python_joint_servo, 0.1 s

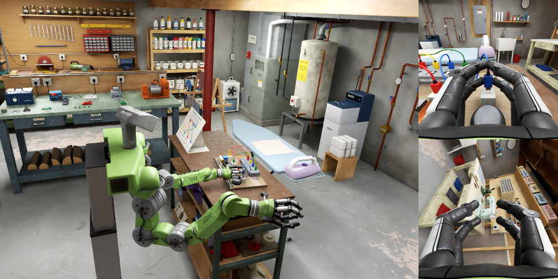R joints 41 -6 95 56 39 -73 22, 579 -537 392, 90 -41 -11, 0 -24 97, 30, tips 18 -23 147, 18 23 147, -18 23 147, -18 -23 147. L joints 16 -5 84 8 108 -25 -7, 773 297 107, 100 -10 1, -10 -99 -3, 0, tips 18 4 146, 18 -6 147, -18 -13 146, -18 14 146. Torso joints 584. Base. Camera -67 -1307 1091, 32 86 -39, 94 -33 4
right.servo_j([0.717, -0.112, 1.650, 0.981, 0.677, -1.270, 0.387])
right.gripper.move(0.030)
right.move_thumb(0.018, -0.023, 0.147)
right.move_index(0.018, 0.023, 0.147)
right.move_middle(-0.018, 0.023, 0.147)
right.move_ring(-0.018, -0.023, 0.147)
left.servo_j([0.275, -0.089, 1.458, 0.133, 1.876, -0.440, -0.124])
left.gripper.move(0.000)
left.move_thumb(0.018, 0.004, 0.146)
left.move_index(0.018, -0.006, 0.147)
left.move_middle(-0.018, -0.013, 0.146)
left.move_ring(-0.018, 0.014, 0.146)
torso.move(0.584)
base.move(0.000, 0.000, 0.000)

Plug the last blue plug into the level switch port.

left.servo_j([0.274, -0.082, 1.414, 0.170, 1.906, -0.441, -0.149])
left.move_thumb(0.018, -0.011, 0.138)
left.move_index(0.018, 0.017, 0.134)
left.move_middle(-0.018, 0.008, 0.136)
left.move_ring(-0.018, -0.007, 0.136)
